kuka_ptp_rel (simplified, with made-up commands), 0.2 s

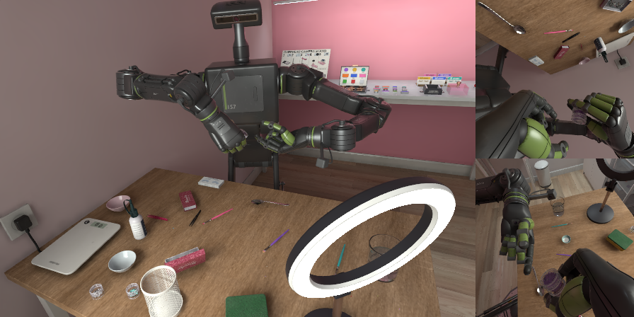R joints 106 23 -98 81 129 -70 29, 439 19 284, -67 17 -72, 65 61 -46, 3, tips 15 29 123, 18 47 123, 7 46 60, -10 43 56, -22 42 51. L joints 63 51 -64 92 -24 76 -64, 425 83 319, -14 -86 49, 43 39 81, 26, tips 15 -18 124, 15 -76 125, 6 -43 74, -10 -40 66, -22 -39 60. Torso joints 373. Base. Camera 1202 111 621, -89 -12 -45, -10 99 -8

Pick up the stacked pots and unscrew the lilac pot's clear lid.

R: GRIP(0.0)
L: PTP_REL {A1 4.29, A2 0.39, A3 -0.83, A4 0.29, A5 -5.37, A6 0.91, A7 2.27}
L: GRIP(26.5)
